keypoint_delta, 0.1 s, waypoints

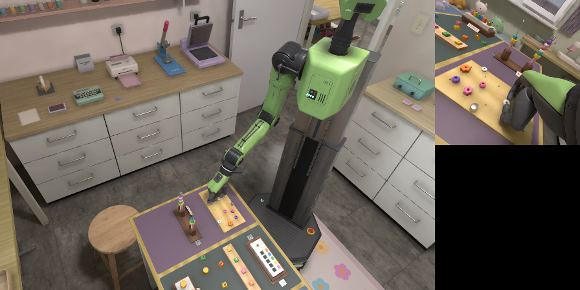R 56 1130 796, 6 99 -8, -80 0 -60, 3, tips 18 33 107, 18 58 108, 7 44 67, -10 41 59. Base. Camera 1925, 3 70 71, 100 -5 0

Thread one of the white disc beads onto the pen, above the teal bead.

R499483498496501496503501501t500502498i500497499m500500500r500500500 B500500500
